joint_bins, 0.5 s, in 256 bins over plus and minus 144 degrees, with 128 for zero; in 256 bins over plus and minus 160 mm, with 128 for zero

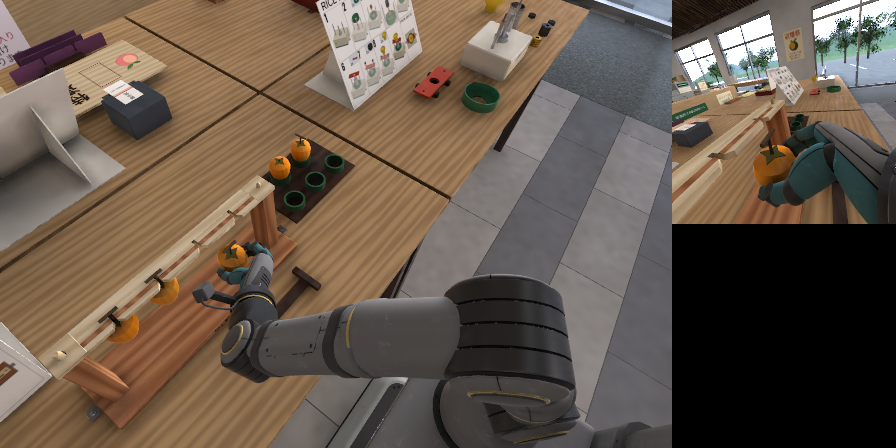R joints -46 22 -17 119 101 -55 20, 525 70 157, 83 -2 -56, -2 -100 0, 40, tips 13 10 105, 18 64 105, 4 62 105. Torso joints 512. Base. Camera 213 255 757, 30 -49 -82, -80 -60 6

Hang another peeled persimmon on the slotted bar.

128 130 128 124 130 127 126 79 128 128 128 128 128 128 128 128 128 128 128 128 128
